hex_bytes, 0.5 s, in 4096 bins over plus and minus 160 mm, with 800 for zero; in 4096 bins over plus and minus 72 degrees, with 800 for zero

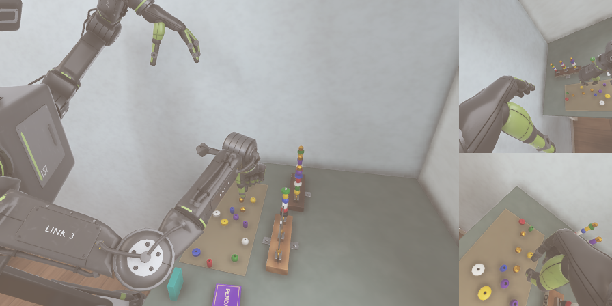R 28 463 635, -2 100 1, 31 -1 95, 7, tips 15 31 124, 16 62 125, 6 43 72, -10 40 65, -22 39 58. L -153 105 759, 0 100 0, -97 0 -24, 96, tips 15 12 123, 21 -106 124, 4 -106 125, -13 -107 122, -28 -104 102. Base. Camera 544, -2 47 88, 100 4 0

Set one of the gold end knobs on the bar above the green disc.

8588179898137E7749E698027E980A7FA80E807800800800800800800800800800800800800800800800000800800800800800800800800800800800800800800800800800800
